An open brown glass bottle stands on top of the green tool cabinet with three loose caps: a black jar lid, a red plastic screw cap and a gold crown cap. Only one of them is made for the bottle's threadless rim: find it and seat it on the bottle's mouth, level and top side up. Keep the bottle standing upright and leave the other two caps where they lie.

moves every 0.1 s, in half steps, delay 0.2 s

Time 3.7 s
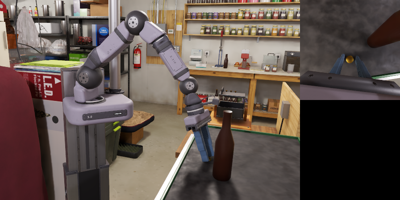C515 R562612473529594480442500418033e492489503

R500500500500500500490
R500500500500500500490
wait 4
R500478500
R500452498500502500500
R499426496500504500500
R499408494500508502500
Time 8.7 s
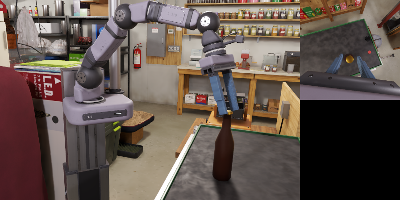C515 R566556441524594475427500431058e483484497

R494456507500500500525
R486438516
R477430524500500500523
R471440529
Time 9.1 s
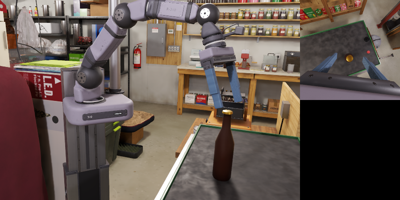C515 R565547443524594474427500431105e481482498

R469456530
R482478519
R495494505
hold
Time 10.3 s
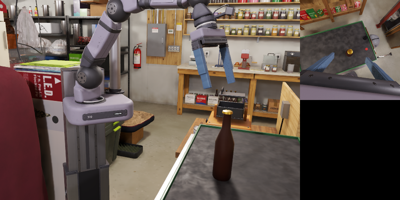C515 R559537448524594474427500431128e475478502

hold
hold
hold
hold
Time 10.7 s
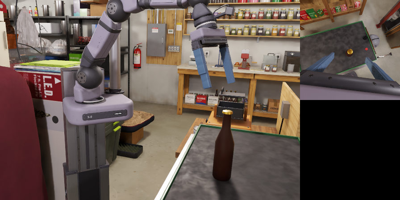C515 R559537448524594474427500431128e475478502

done
